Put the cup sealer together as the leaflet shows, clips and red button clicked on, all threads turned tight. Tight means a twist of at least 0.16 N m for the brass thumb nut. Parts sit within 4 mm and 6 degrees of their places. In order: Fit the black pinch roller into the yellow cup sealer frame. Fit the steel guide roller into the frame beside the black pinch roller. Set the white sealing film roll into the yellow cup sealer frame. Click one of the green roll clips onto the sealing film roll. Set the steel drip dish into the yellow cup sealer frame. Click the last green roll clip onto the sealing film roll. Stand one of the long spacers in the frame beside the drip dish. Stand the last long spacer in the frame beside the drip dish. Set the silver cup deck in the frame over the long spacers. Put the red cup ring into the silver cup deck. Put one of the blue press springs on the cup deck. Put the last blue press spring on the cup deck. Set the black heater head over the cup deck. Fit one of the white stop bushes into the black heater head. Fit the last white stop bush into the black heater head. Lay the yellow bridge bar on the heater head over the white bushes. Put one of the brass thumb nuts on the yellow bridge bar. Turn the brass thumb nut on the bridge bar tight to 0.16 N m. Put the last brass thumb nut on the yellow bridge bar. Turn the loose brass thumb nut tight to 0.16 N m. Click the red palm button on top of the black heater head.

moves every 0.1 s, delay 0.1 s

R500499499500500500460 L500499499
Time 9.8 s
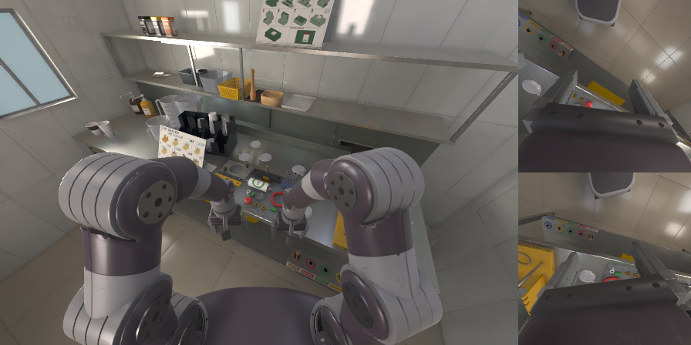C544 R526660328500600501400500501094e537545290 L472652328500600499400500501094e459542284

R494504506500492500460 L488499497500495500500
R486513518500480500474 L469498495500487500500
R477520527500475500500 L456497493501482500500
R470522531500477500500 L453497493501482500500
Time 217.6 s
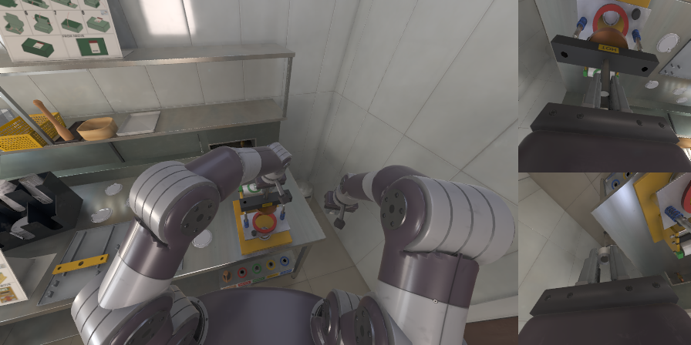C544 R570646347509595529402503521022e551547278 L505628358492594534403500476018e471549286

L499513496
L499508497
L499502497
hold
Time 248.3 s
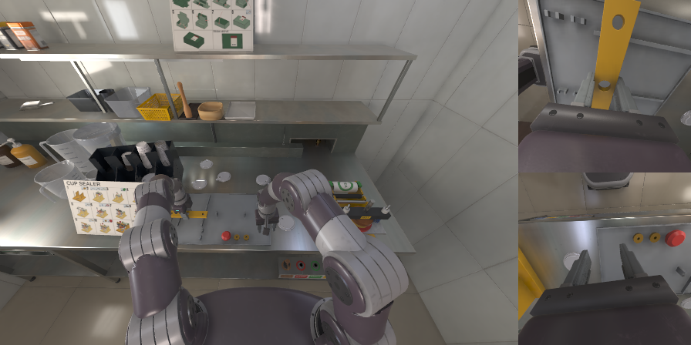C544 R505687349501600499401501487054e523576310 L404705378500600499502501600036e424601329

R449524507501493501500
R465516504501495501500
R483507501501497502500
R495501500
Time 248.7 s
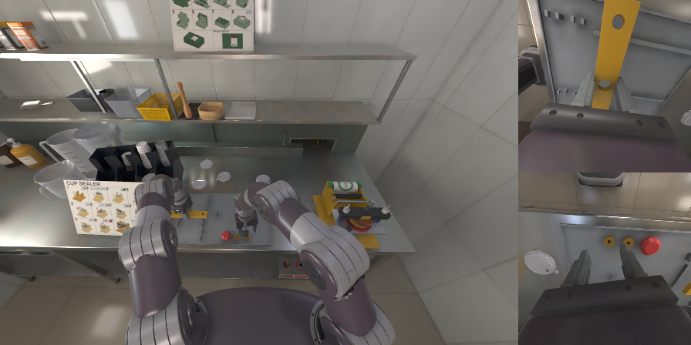C544 R485697352502600499403501477054e511588313 L404705377500600499502501600036e425601329

hold
hold
R501499499500500500500
hold
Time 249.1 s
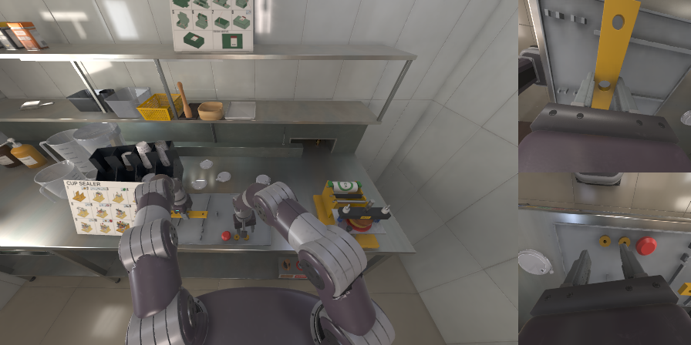C544 R483698352500600500403500476054e510589313 L404705378500600499502501600036e424601329

hold
R501499499
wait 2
R502499499
hold
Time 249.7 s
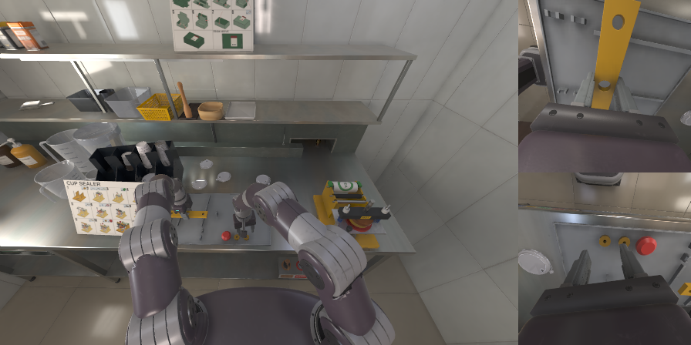C544 R483698352500600499403500476054e510589313 L404705378500600499502501600036e424601329

hold
hold
R500521502501499500486
R500542504501498500500
R501545503501498500500
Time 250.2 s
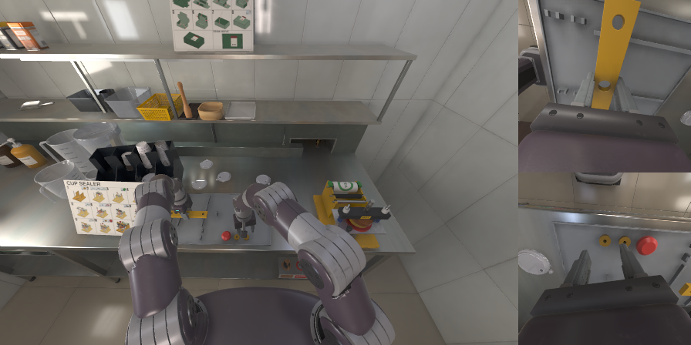C544 R483701353500600500403500476049e509592315 L404705378500600500502500600036e424601329

R501535501
R501524499e494518509 Le500502500
R501515498 L502497498
R501508499
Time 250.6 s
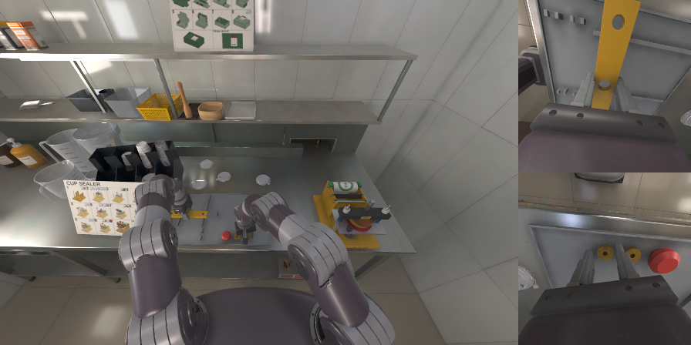C544 R483717354501600500403501474040e507605318 L404706377500600499502501600036e424602329

hold
hold
R501499499500500500461
hold
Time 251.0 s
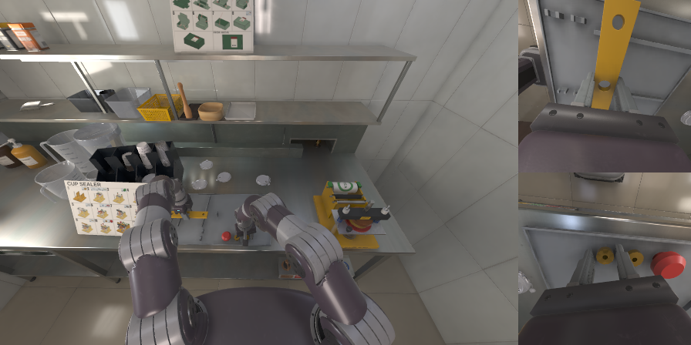C544 R483720354500600500403500474040e506607319 L404706377500600499502501600036e425602329

hold
hold
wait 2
R501485499 L523483497500501500500
R502470499500499500500 L545469496500502500500
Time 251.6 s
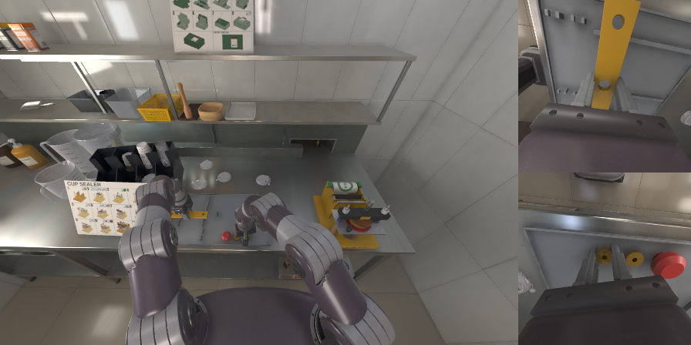C544 R483720354500600500403501474027e506607319 L404706378500600499502501600036e424602329

R509457497501495501500 L555461495500502500500
R518452495501490501500 L556462494500502500500
R529450495502483500500 L555462493500500500500
R538451494503476500500 L554463491500498499500
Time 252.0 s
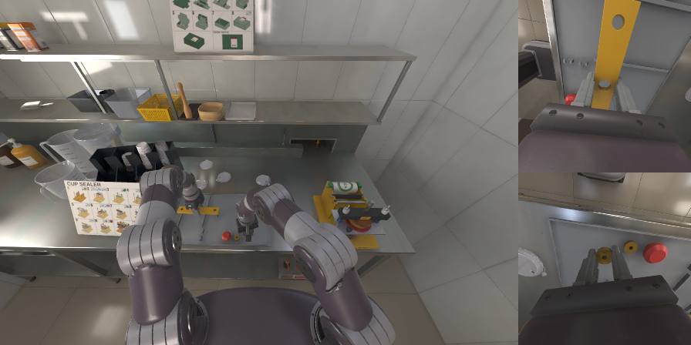C544 R485707353499600502405500469027e510592316 L422694376500600500504500600036e437586326

R543453492503473500500 L553462488499495499500
R545456490503472499500 L553461485499492499500
R545462488504471498500 L551461482500490499500
R545467485505469497500 L550461479500490500500
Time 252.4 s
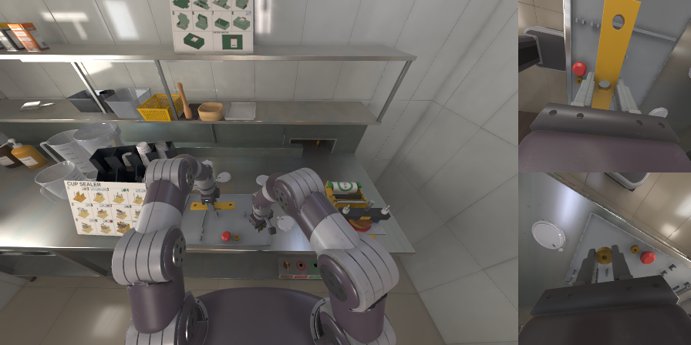C544 R503685350497600507424502435027e523572309 L446677372499600500498500600036e449572320

R544472482506467496500 L548460476499491500500
R544474479506466496500 L546459473499493499500
R542472477505467495500 L543460471
R541469475505467493500 L542459469500501499500
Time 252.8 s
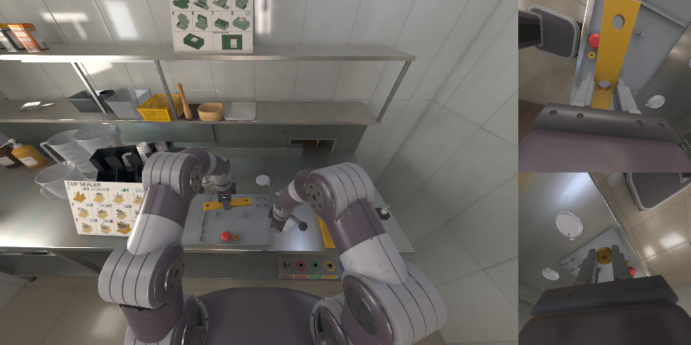C544 R521672344496599514463512408027e535558297 L466661363499600500484500599036e459560308

R538465474505467492500 L540459468499503500500
R535463473505467491500 L537462469499503500500
R528467478505467491500 L523476480
R521474484504467491500 L508491492
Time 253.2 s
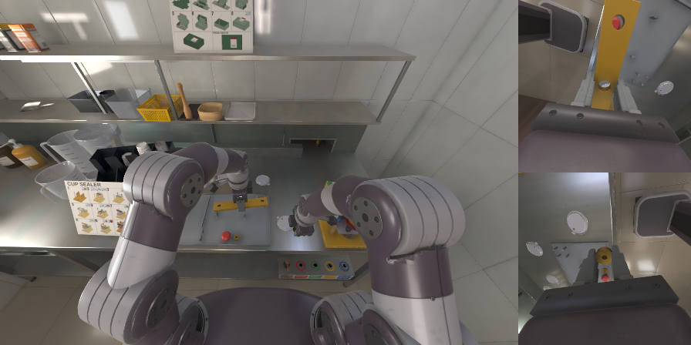C544 R537658333498598521512521403027e544547278 L483644350499600500487499599036e464550294

R514481491504467490500
R509486496504467490500
R508488497504467490500
R507489496504470491500
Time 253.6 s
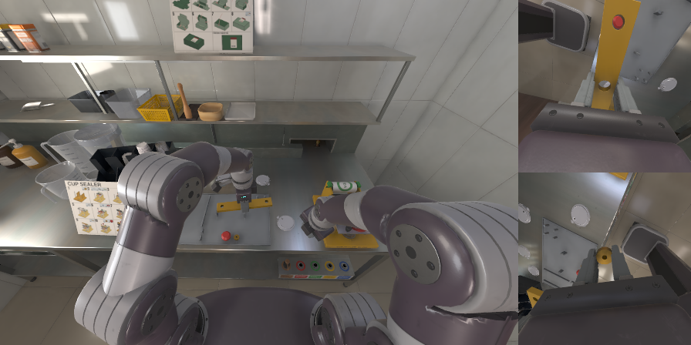C544 R544649328500596527558522422027e546542266 L485642349499600500487500599036e464549293

R504493496503481494500
hold
R500499499
hold
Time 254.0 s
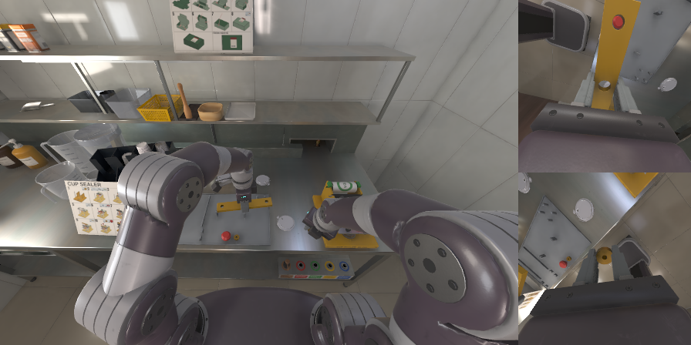C544 R546647328500595531580519443027e546541263 L485642349499600500487500599036e464549293

hold
hold
R499499499 L499498499
R498499499 L498499499
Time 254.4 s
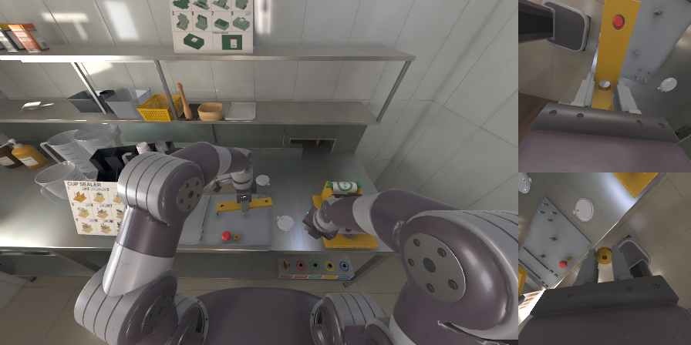C544 R546647327500595531580518442027e546541263 L485642349499600500487500599036e464549293

hold
hold
hold
B500498500
B501492500
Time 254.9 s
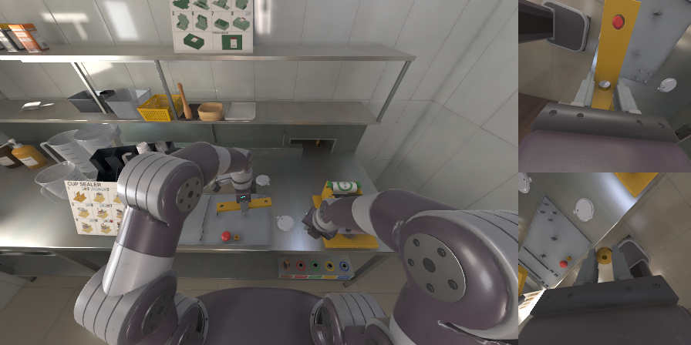C544 R546647328500595531580518442027e546541263 L485642349499600500487500599036e464549293

B503484500
R503500499 B504475500
B505467500
B507459500
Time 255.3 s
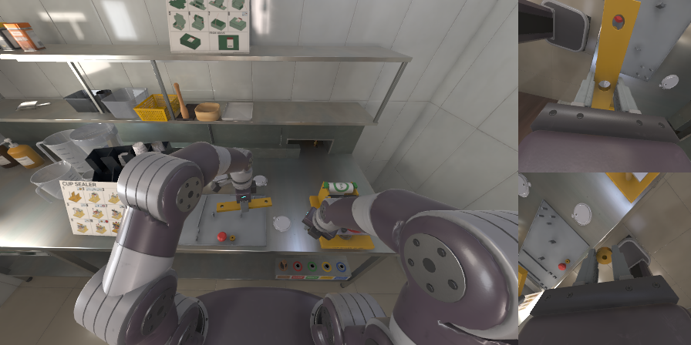C544 R547646328500595531580518442027e546541263 L485642349500600500487500599036e464549293

R503500499 B508452500
B509446501
B509440501
B510436500
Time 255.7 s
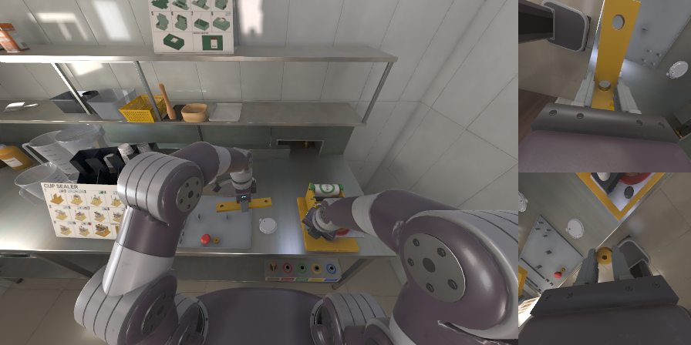C544 R546647328500595531580518442027e544541262 L485642349500600500487500599036e462549293

B511433500
B511431500
B511429500
B512429500
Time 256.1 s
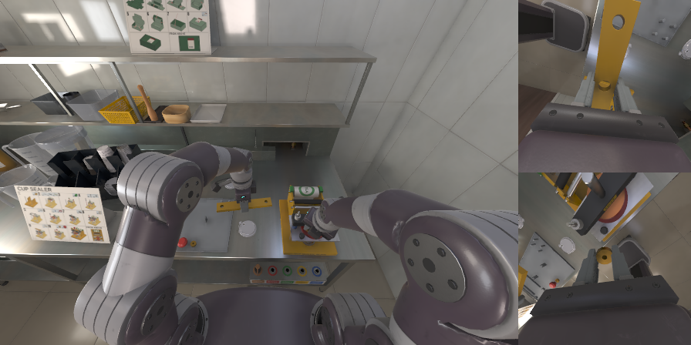C544 R546647328500595531580519442027e546541263 L485642349499600500487500599036e464549293

B512430501
B511433501
B510436500
B509441500
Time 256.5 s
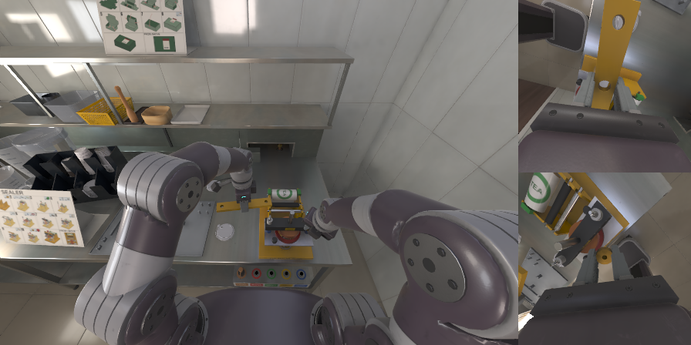C544 R546647327500595531580519442027e542541262 L484642349499600500487500599036e460549292

B509445500
B508451500
B506459500
B505466501
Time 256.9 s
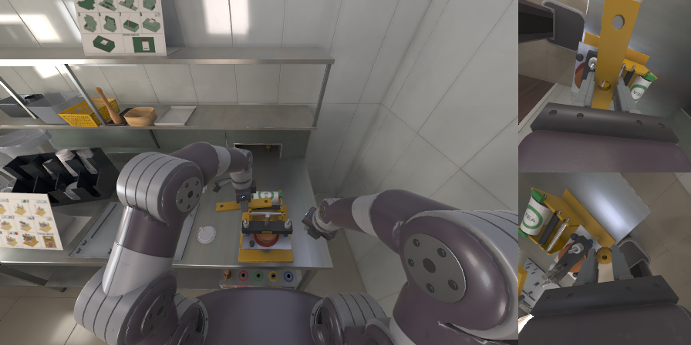C544 R545647327500595531580519442027e543541262 L484642349499600500487500599036e461549293

B504474500
B503482500
B502490500
hold
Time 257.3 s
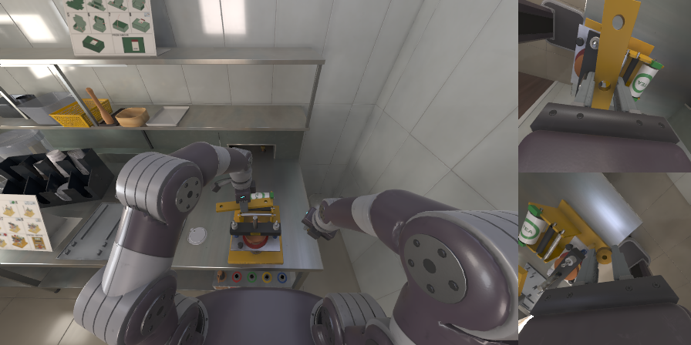C544 R545647327500595531580519442027e544541262 L484642349499600500487500599036e462549293

hold
hold
hold
hold
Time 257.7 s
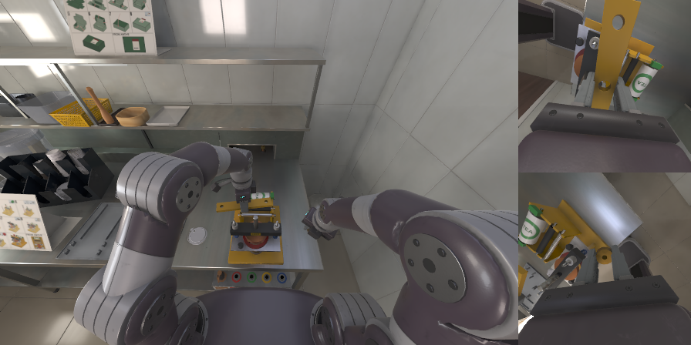C544 R546647327500595531580518442027e547541263 L485642349500600500487500599036e465549293

L504499496500501500500
L519501483500508500500
L532503471500513500500
L527502474500511500500
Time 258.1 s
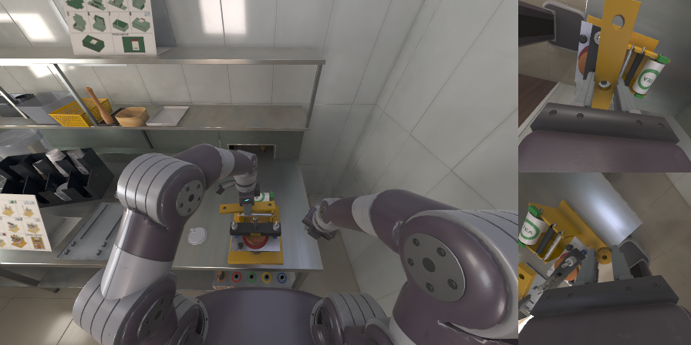C544 R546647327500595530580518442027e546541263 L490643344499600500495500600036e465549291

L513499486500506499500
L504499495
hold
hold
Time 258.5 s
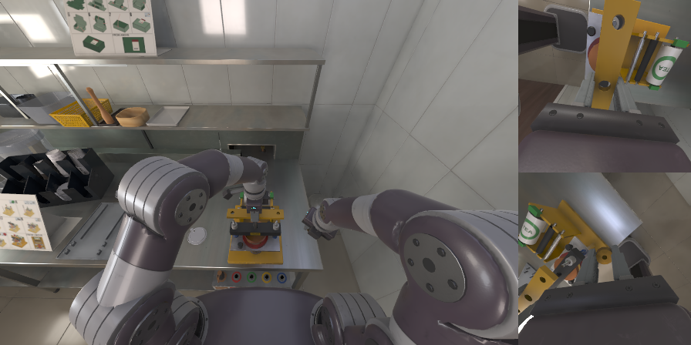C544 R546647328500595531580519442027e546541263 L495644340500600500503500600036e467548289

hold
hold
hold
hold
hold
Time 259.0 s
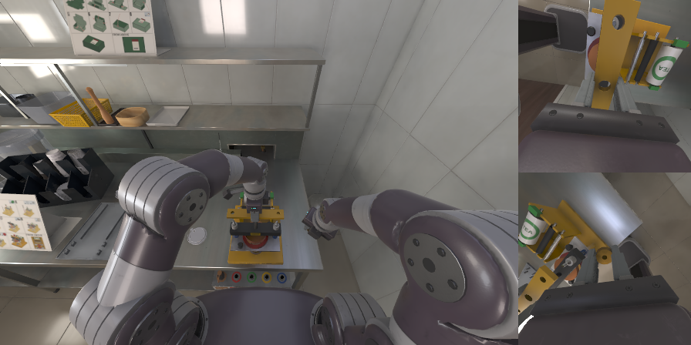C544 R546647328500595531580519442027e546541263 L495644340500600500503500600036e467548289

Re500505495 L499506499499500500500e500509500
L498513499e501512504
L498514499499499499500e502508505
L499509500e502503505
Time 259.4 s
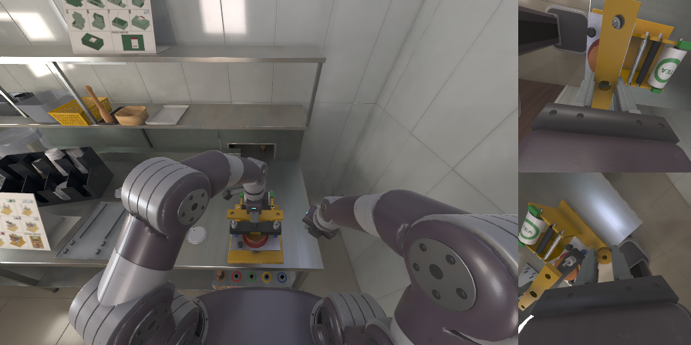C544 R546645327500595531580519442027e546540261 L495645340500600499503501600036e468549289

L499505499500500500500e502502503
L499501499e501501501
Le501500500
hold
hold
